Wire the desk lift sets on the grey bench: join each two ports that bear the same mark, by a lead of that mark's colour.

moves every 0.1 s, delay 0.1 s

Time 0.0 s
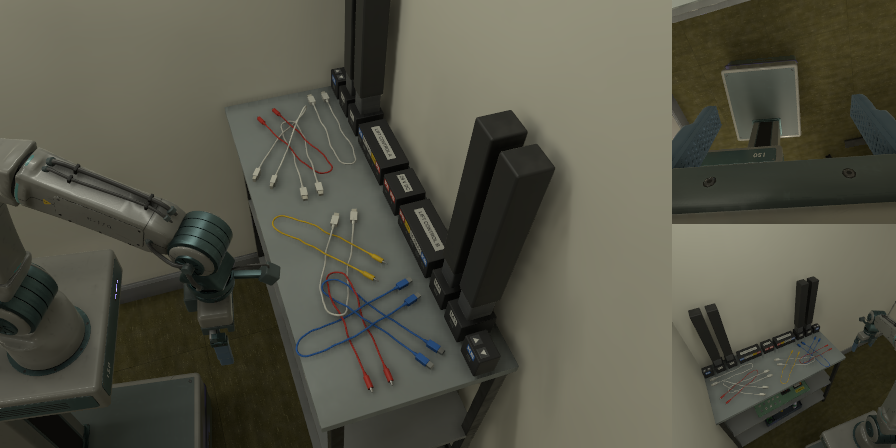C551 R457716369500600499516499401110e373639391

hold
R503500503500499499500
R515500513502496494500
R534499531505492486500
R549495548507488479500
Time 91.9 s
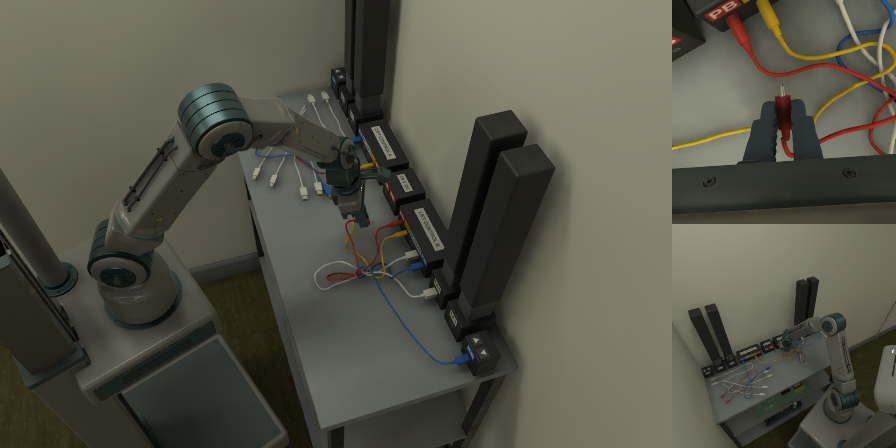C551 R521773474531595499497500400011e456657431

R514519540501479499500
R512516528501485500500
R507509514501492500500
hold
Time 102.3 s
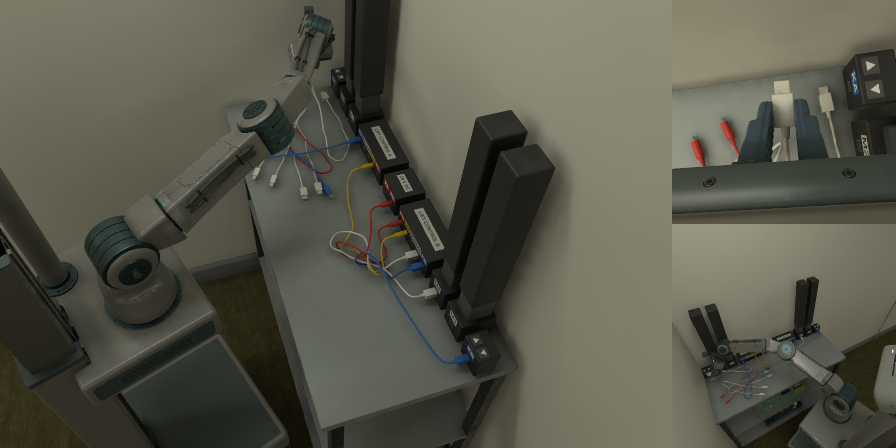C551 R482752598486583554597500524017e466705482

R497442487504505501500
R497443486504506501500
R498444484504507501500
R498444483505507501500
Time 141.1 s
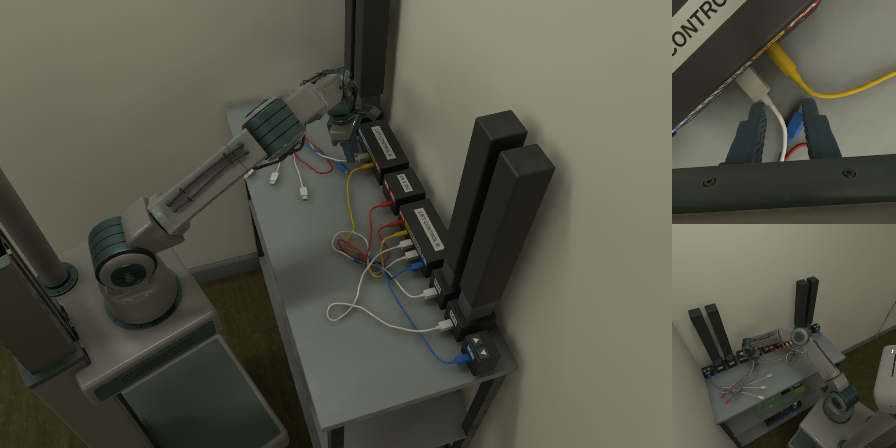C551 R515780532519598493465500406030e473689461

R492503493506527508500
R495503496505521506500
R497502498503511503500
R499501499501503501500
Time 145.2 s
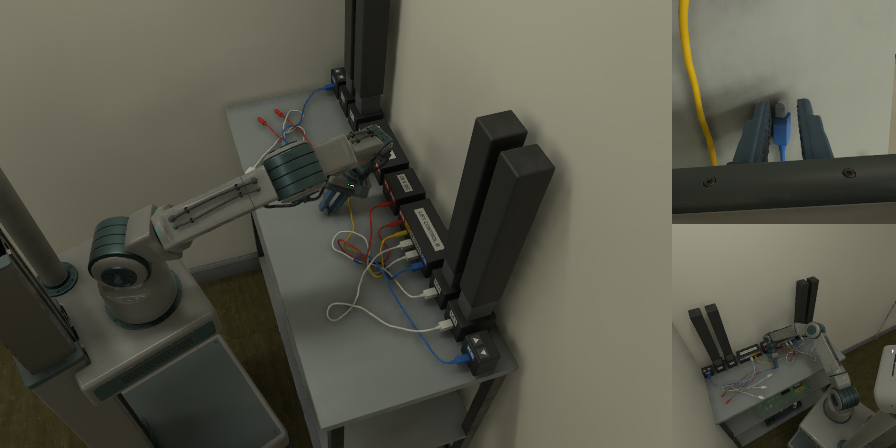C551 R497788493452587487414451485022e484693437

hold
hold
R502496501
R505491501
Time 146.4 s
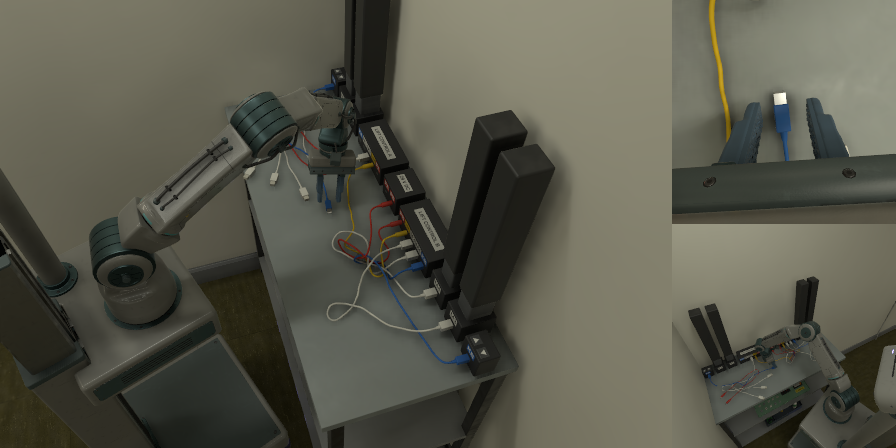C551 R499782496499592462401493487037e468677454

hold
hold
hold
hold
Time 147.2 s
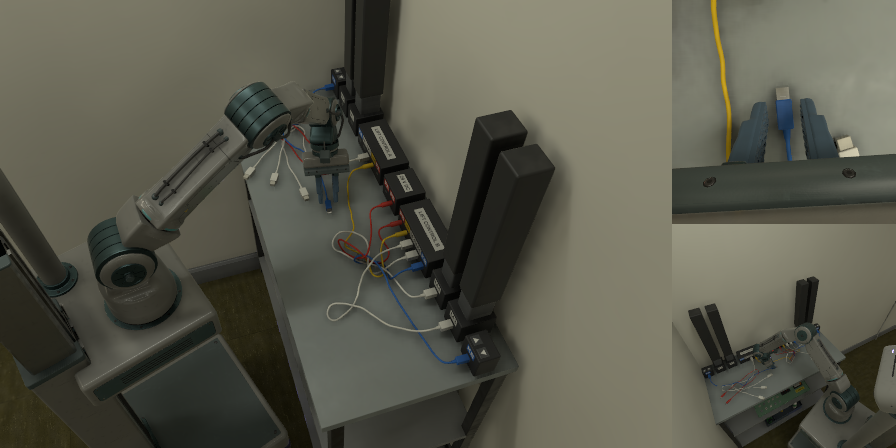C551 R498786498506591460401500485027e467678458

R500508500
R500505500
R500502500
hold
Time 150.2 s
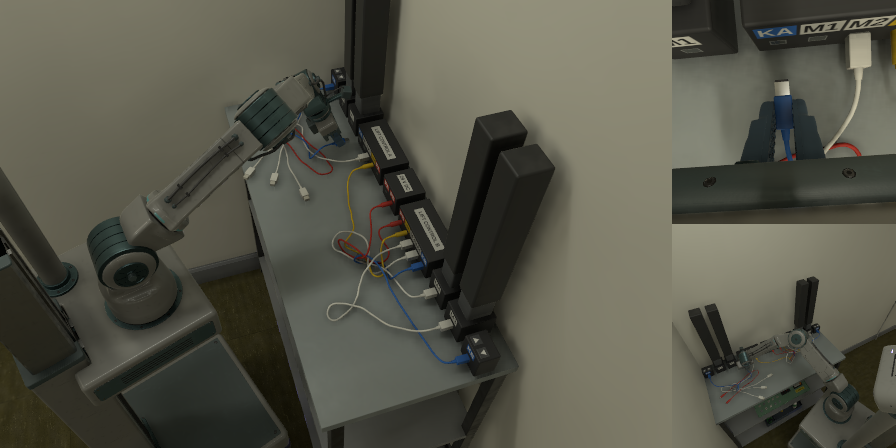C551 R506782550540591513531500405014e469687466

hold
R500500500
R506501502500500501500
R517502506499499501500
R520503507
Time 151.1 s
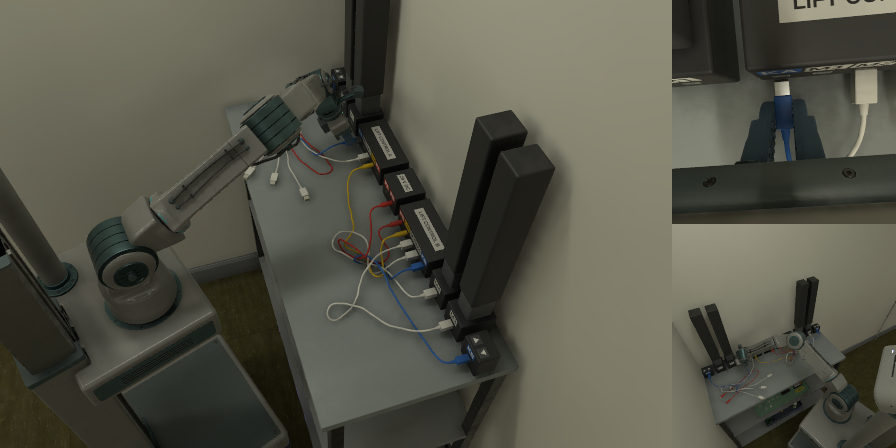C551 R514784553539591513532500405014e471693468

R505501502
R504500501
hold
hold
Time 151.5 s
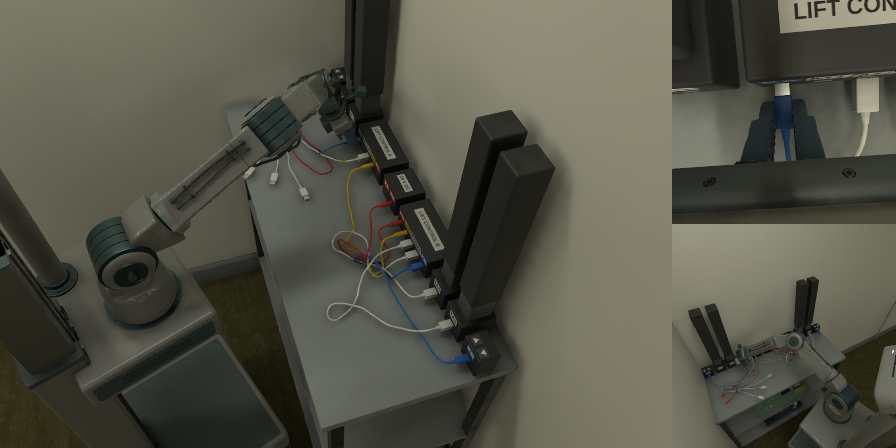C551 R515785553539591512531499405014e471694469

hold
R505500502
R509500503
R512500504
R514500504
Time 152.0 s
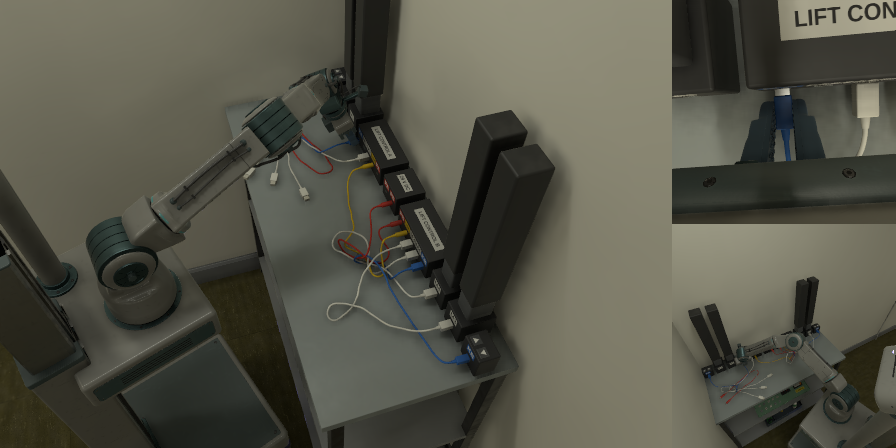C551 R516785554539591512531499405014e471695469

R514500504
R511500503
R505500501
R501500500
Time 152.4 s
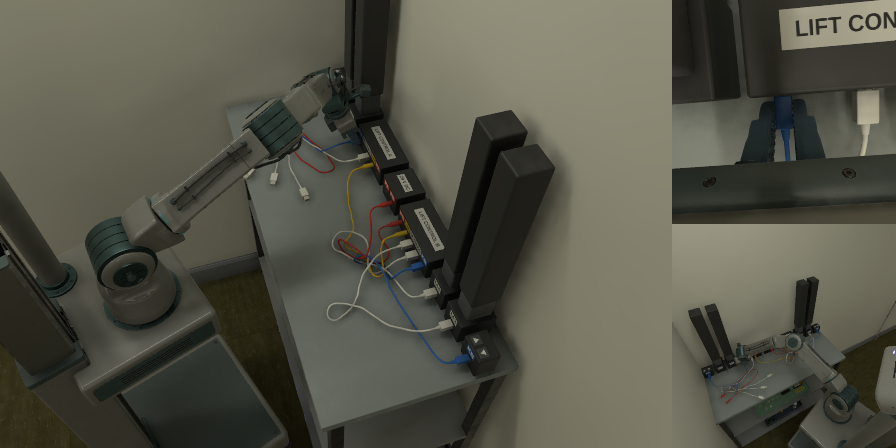C551 R517785554538592512531499405014e472697470

R500500499
R499500499
hold
R499500499
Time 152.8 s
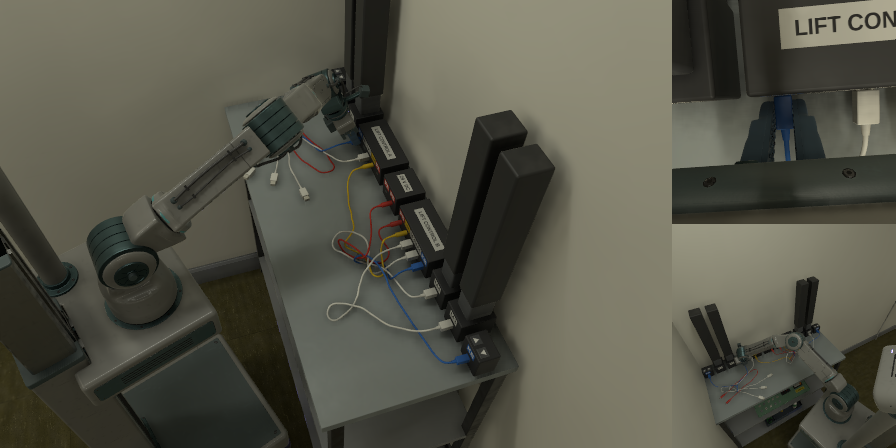C551 R517785554539591513532500405014e472695469

hold
hold
R500500498499500500510
R499500499499500500508
hold
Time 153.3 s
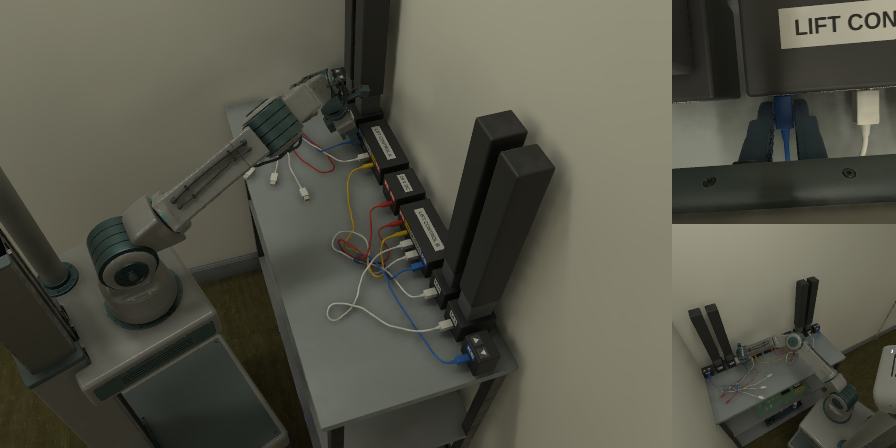C551 R517785554540591513532499405023e471695469

R500499499
hold
hold
hold
R495490499e500494495
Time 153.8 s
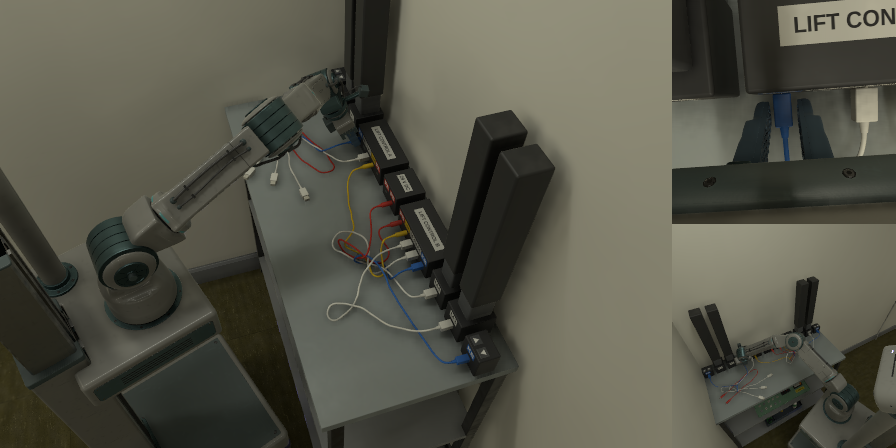C551 R517785554540591512532499405022e471695469

R490480496500503500500
R483478492500513500500
R477482488500525500518
R469489483500534500500
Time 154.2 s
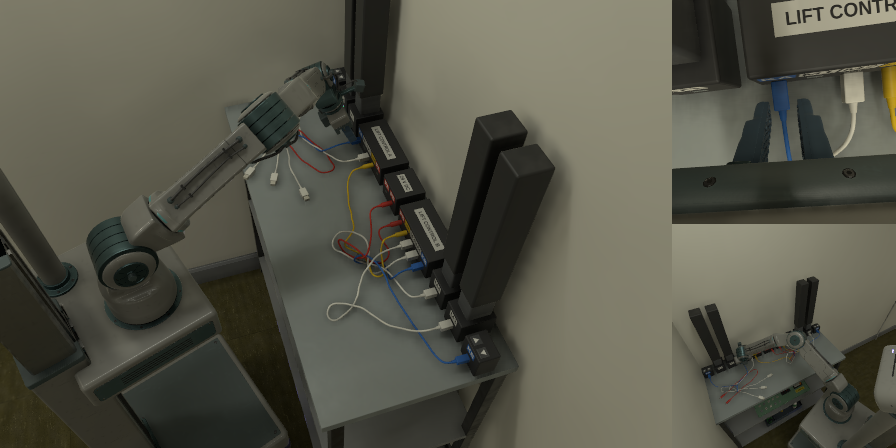C551 R513778552541591509523499403022e469690468

R463494478500540500500e482487512
R460498477499541500500
R460500477499541500500
R459502477499542500500
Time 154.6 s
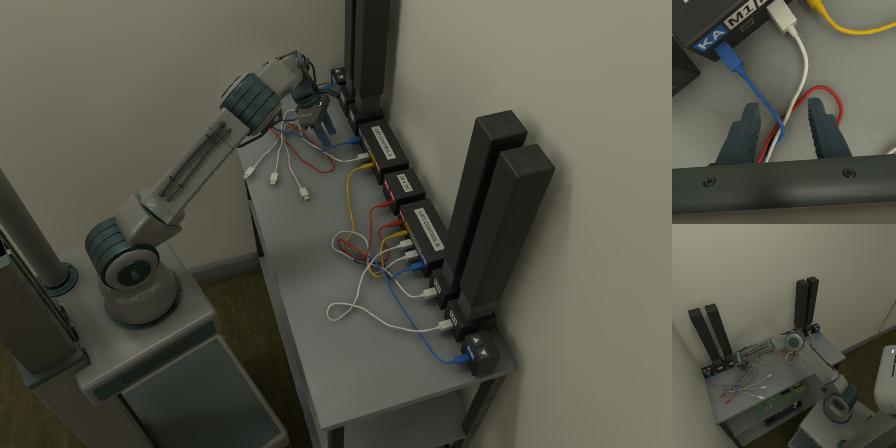C551 R498775543540591487468500405040e461683473

R459503477499542500500e490498508
R460505477500541500500e495499505
R460506478500541500500e496497502
R459508478499542501500e493495502
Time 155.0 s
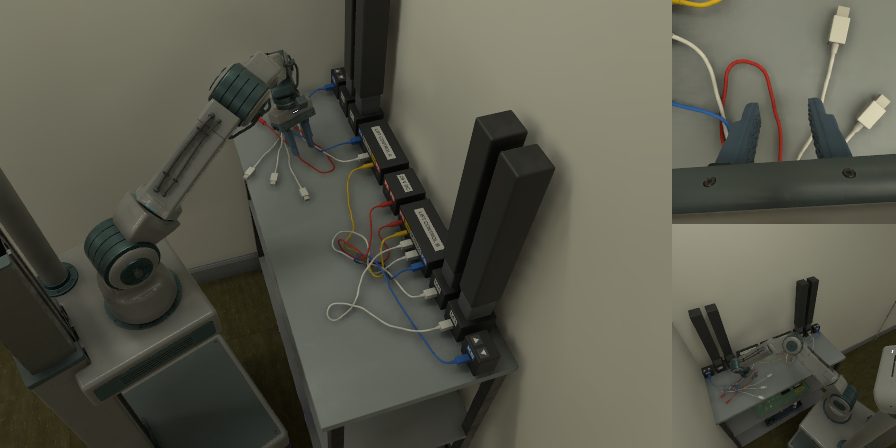C551 R480776534525591466419501442040e456681477

R461510479499540501500e484489505
R470512483499533500500e473486511
R479511488499525500500e468487515
R489507495500514500500e478493511
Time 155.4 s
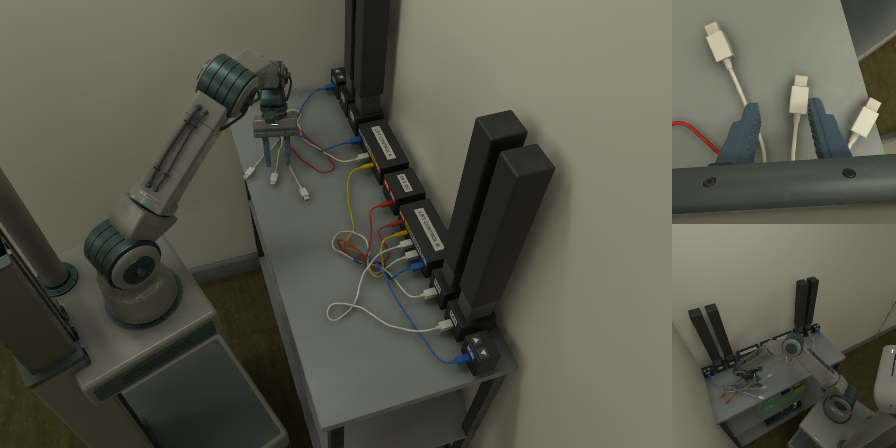C551 R464780525502591458400500496040e449676479

Re492498504
hold
R501500500500500501500
hold
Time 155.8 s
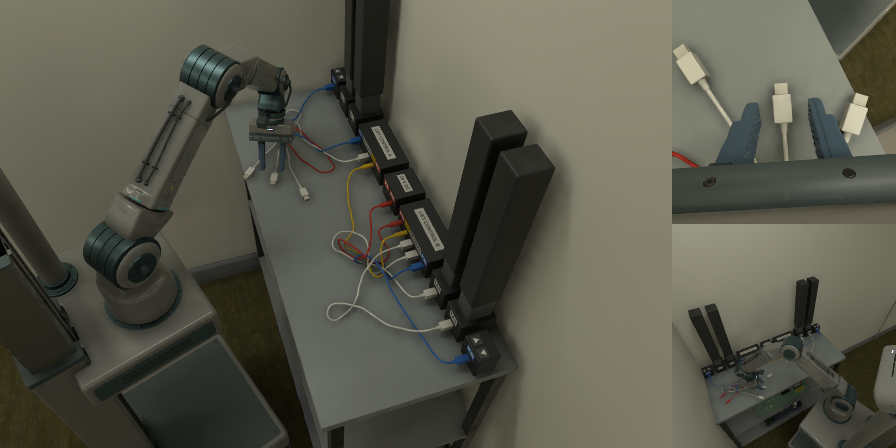C551 R461782524497591458400500508040e443675482

R500502499500500500490
R501509497502501499500
R502517496503502500500
R502517497502501500500e499504505
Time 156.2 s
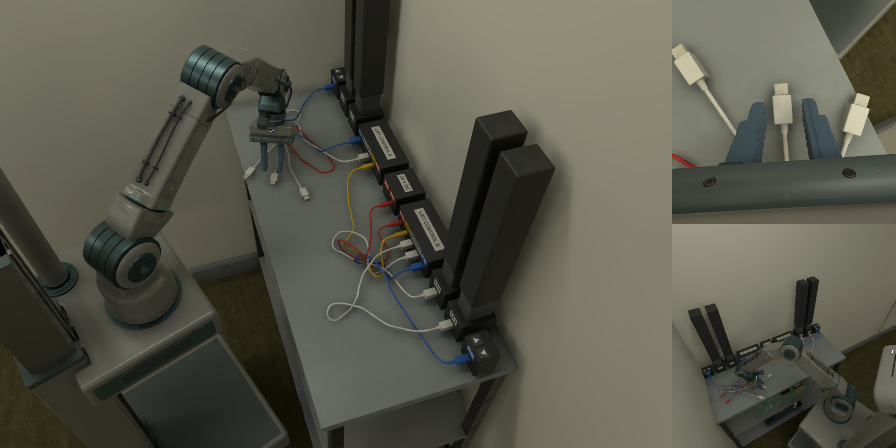C551 R462784523496591459400500509030e443675482

R501513499e495504507
R499508501e495503506
R500505500e496501504
Re497500502
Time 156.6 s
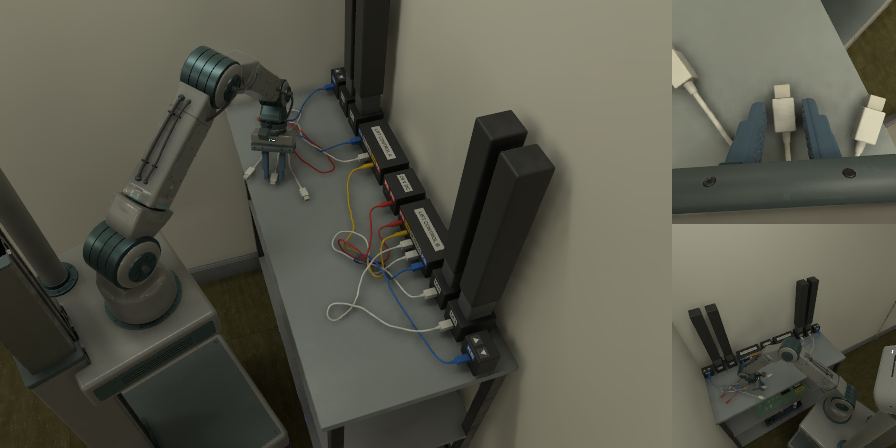C551 R462790522496592460401500510030e442677484

hold
hold
R500499500500500500470
hold
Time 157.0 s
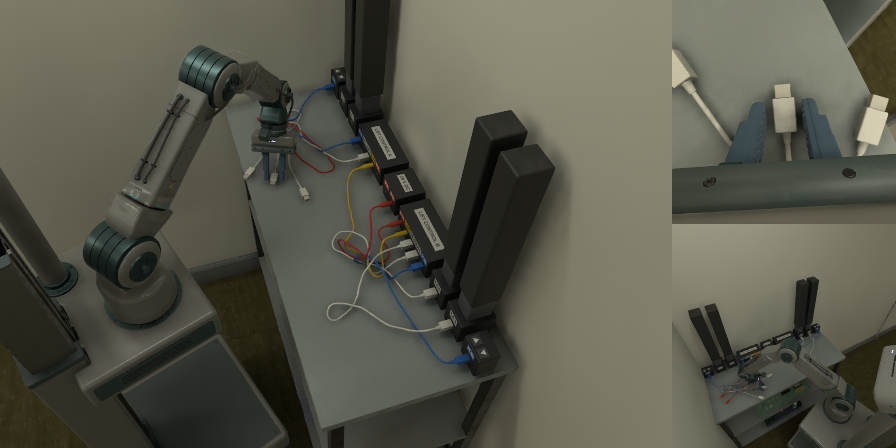C551 R462790522496592460401500510030e442677485

hold
hold
hold
hold
R500491500e493494499
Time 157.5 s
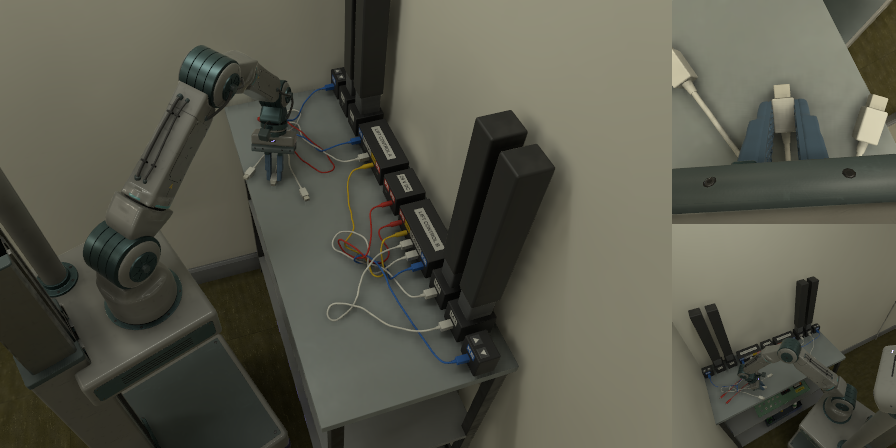C551 R462790522496592460401500510017e442677485

R501481500500498500500e486488499
R507478502500489500500e483488501
R515481505500478500500e486492501
R523484507499470500500
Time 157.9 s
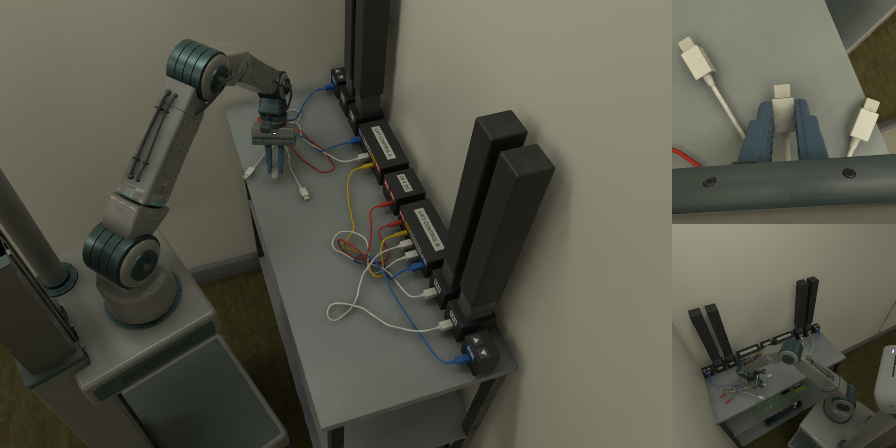C551 R464783523501592460400500498017e437673485

R528484508499466500500
R531487509500465500500
R532491510500465500500
R532495511500464499500
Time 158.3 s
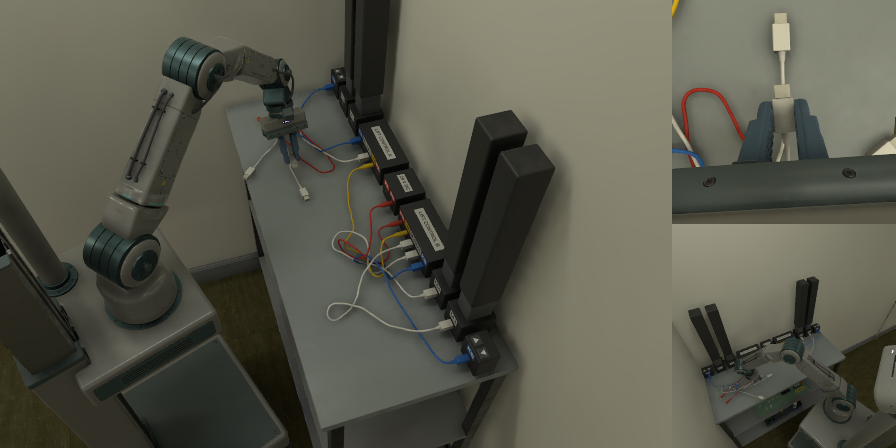C551 R477777527520591465414499450017e435671483

R532497512501464499500
R532500513501465500500
R532502514500465500500e515501490
R531505516500464499500e517502490
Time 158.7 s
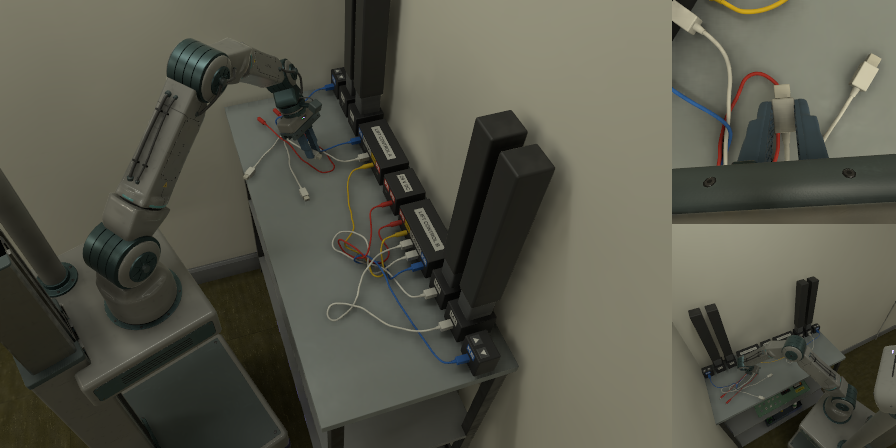C551 R491776532536591480452500412017e438670480

R530506516501464499500e518503490
R528509516501465499500e520506490
R527512515500466500500
R522512512500471500500
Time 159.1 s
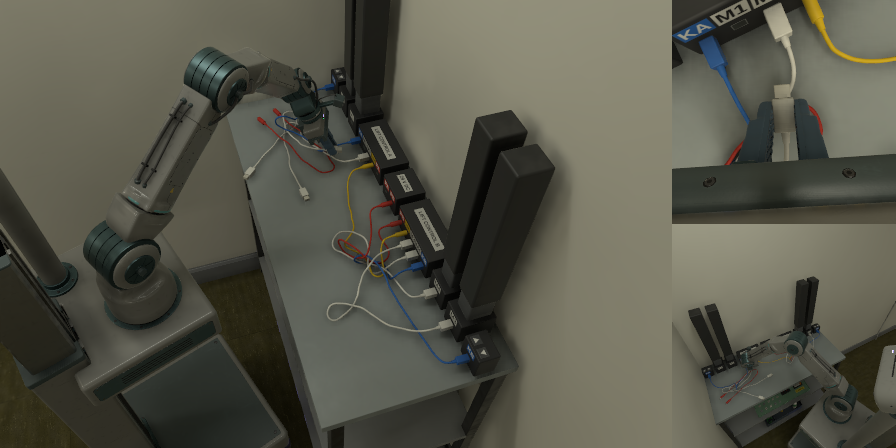C551 R503779539542591501504500400017e447672476

R516510509501478500500
R508505505501488500500
hold
hold
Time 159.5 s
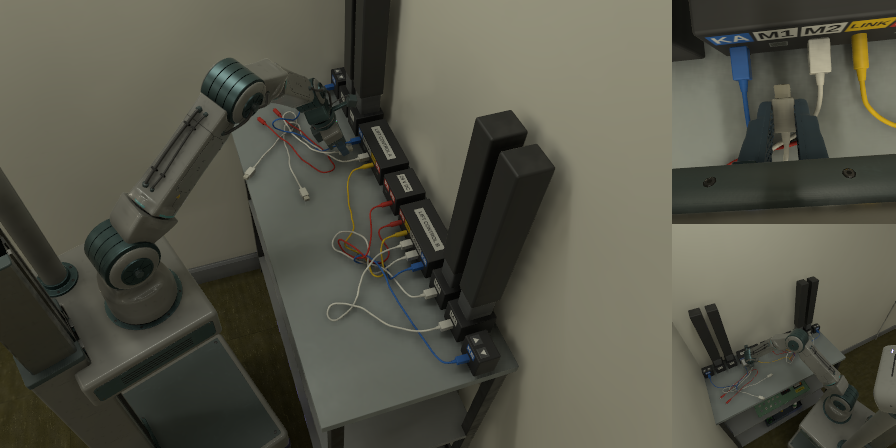C551 R510783543540591513531500405017e454675473

hold
hold
R512501503500499500500
R522501507499499501500
R521503507
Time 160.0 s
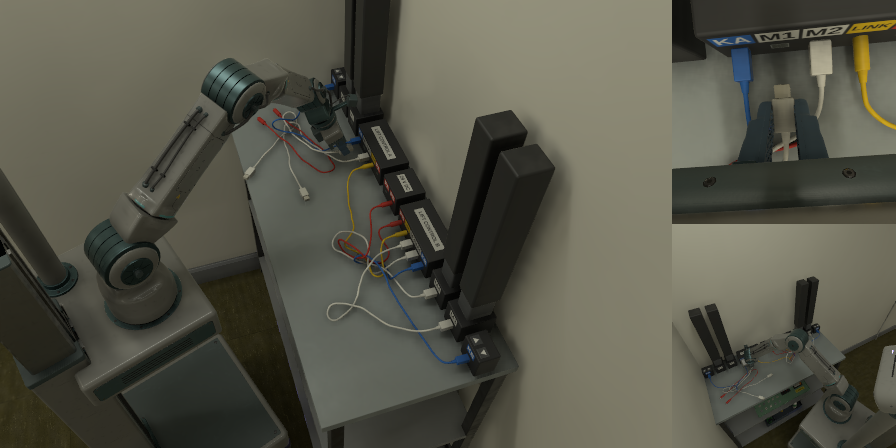C551 R511783543540591513531500405017e455677473

R512505504500499500500
R506504502
R505503501
R505501501
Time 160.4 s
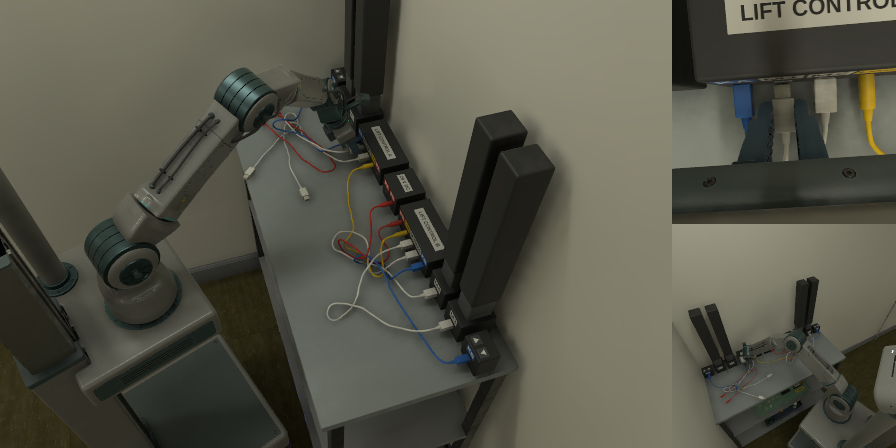C551 R517784545539591513532500405017e459682473

R505500501
hold
R504500502
hold
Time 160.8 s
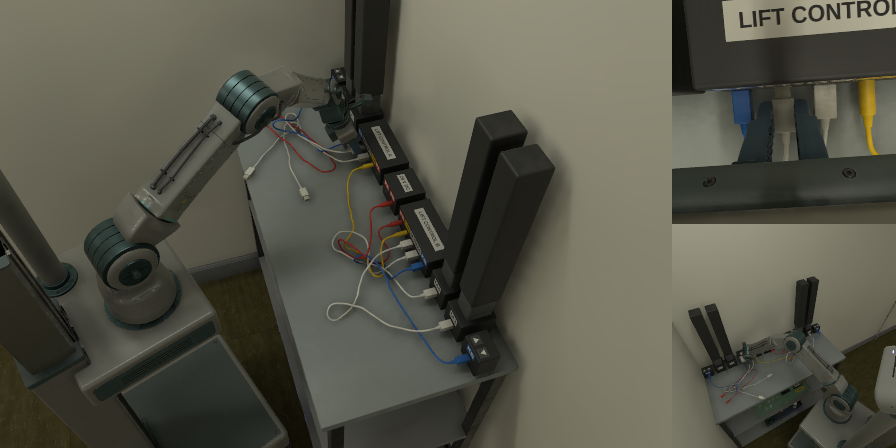C551 R518785545539591513532499405017e460683474

R504500501
R505500501501500499500
R506500502
R505500502
R505500502
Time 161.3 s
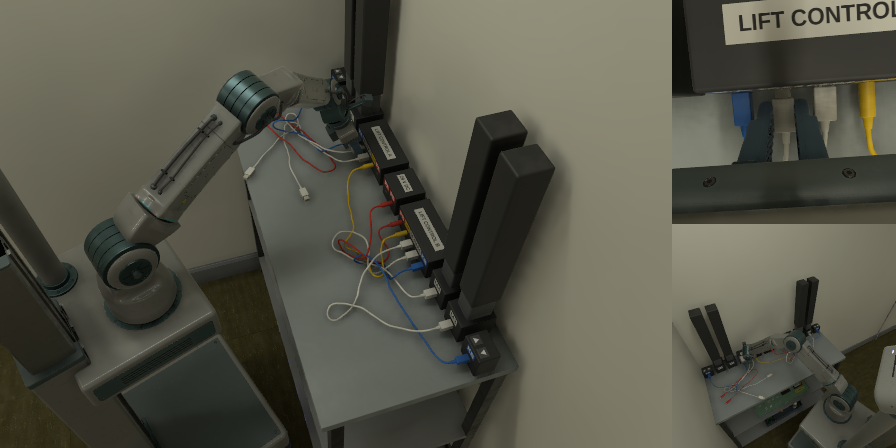C551 R519785545539591513532500405017e460683474

hold
hold
R505500501
R506500502
R510500504
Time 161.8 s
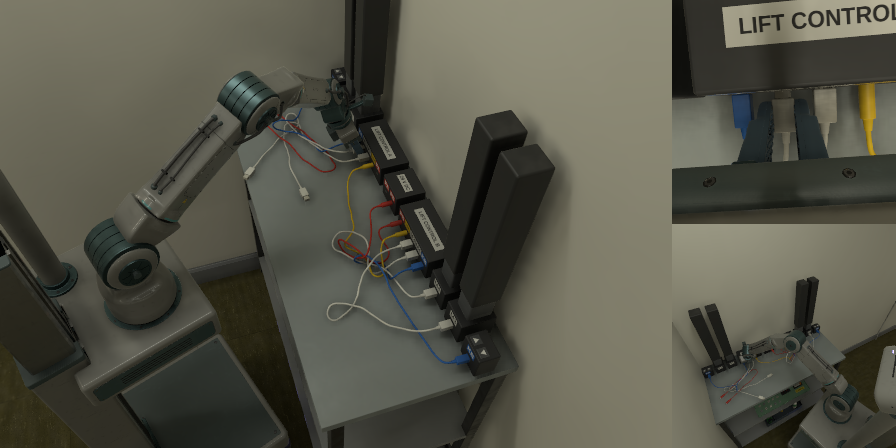C551 R519785546539591513532500405017e461683474

R514500505
R514500505
R513500504
R508500502
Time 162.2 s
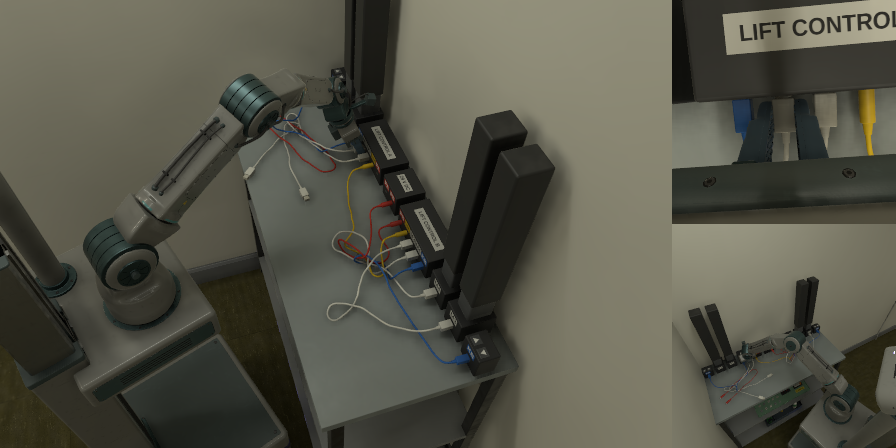C551 R521785546538592512531499405017e462685474

R501500500
R500500499
R499500499
R499500500
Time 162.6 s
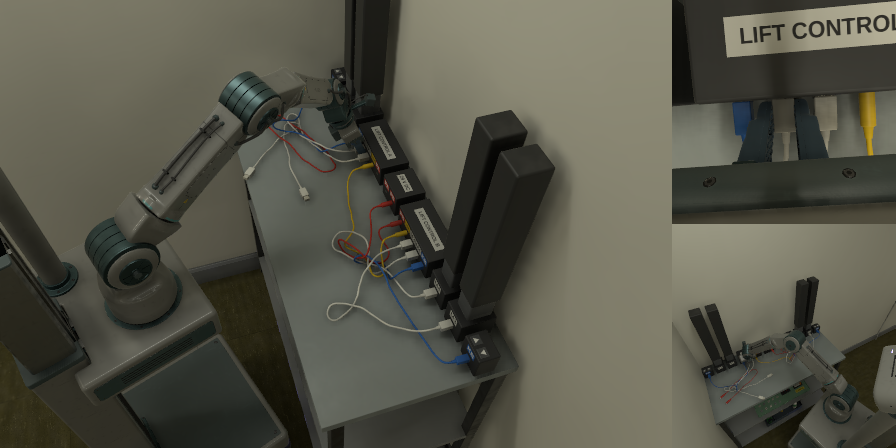C551 R521785546539591513532500405017e461684474

hold
hold
R500500499500500500510
R499500499500500500508
